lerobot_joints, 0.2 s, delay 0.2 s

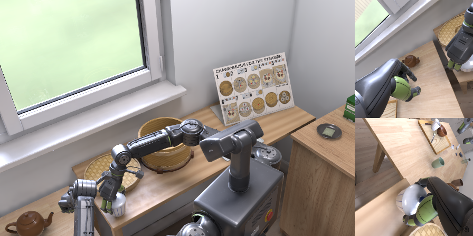R joints 93 -4 -94 62 103 -63 -33, 493 152 57, 13 -19 -97, -8 98 -20, 72, tips 15 5 124, 24 92 125, 6 91 125, -10 40 65, -22 39 59. L joints 115 75 -93 115 81 -78 42, 460 330 191, 0 0 -100, -100 1 0, 7, tips 15 -31 124, 15 -62 126, 7 -44 74, -10 -40 66, -21 -39 59. Torso joints 308. Base. Camera -427 759 1263, 54 -59 -60, -76 -65 -5
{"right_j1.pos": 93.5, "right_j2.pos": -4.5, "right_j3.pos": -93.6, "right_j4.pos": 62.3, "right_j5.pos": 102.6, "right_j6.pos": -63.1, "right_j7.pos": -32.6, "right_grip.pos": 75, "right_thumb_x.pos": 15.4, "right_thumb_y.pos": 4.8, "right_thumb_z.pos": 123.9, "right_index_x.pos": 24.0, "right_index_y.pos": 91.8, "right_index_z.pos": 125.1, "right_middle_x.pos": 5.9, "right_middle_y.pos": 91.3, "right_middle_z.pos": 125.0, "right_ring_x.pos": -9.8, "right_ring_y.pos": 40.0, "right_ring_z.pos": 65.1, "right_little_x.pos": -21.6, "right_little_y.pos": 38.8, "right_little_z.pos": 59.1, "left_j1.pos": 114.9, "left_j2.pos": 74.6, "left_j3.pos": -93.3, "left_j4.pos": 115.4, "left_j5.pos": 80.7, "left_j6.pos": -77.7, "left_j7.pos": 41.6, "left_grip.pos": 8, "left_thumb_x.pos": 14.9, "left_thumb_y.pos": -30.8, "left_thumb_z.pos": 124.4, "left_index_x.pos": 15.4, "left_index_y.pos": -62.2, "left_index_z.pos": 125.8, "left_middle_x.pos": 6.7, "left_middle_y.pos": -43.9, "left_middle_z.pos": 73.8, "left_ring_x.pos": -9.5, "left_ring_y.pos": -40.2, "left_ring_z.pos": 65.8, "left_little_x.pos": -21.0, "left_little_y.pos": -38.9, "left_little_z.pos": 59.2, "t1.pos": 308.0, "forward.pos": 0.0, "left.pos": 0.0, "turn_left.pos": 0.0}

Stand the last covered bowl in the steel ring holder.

{"right_j1.pos": 94.0, "right_j2.pos": -4.6, "right_j3.pos": -93.1, "right_j4.pos": 62.2, "right_j5.pos": 102.8, "right_j6.pos": -63.7, "right_j7.pos": -32.4, "right_grip.pos": 57, "right_thumb_x.pos": 17.2, "right_thumb_y.pos": 44.2, "right_thumb_z.pos": 117.8, "right_index_x.pos": 22.1, "right_index_y.pos": 68.9, "right_index_z.pos": 124.1, "right_middle_x.pos": 5.8, "right_middle_y.pos": 70.3, "right_middle_z.pos": 122.1, "right_ring_x.pos": -9.8, "right_ring_y.pos": 39.9, "right_ring_z.pos": 61.0, "right_little_x.pos": -20.3, "right_little_y.pos": 39.8, "right_little_z.pos": 54.9, "left_j1.pos": 114.9, "left_j2.pos": 74.6, "left_j3.pos": -93.3, "left_j4.pos": 115.4, "left_j5.pos": 80.7, "left_j6.pos": -77.7, "left_j7.pos": 41.6, "left_grip.pos": 7, "left_thumb_x.pos": 14.8, "left_thumb_y.pos": -30.6, "left_thumb_z.pos": 124.4, "left_index_x.pos": 14.6, "left_index_y.pos": -62.4, "left_index_z.pos": 125.1, "left_middle_x.pos": 6.7, "left_middle_y.pos": -43.9, "left_middle_z.pos": 73.8, "left_ring_x.pos": -9.5, "left_ring_y.pos": -40.3, "left_ring_z.pos": 65.2, "left_little_x.pos": -21.6, "left_little_y.pos": -38.9, "left_little_z.pos": 59.3, "t1.pos": 308.0, "forward.pos": 0.0, "left.pos": -0.1, "turn_left.pos": 0.0}
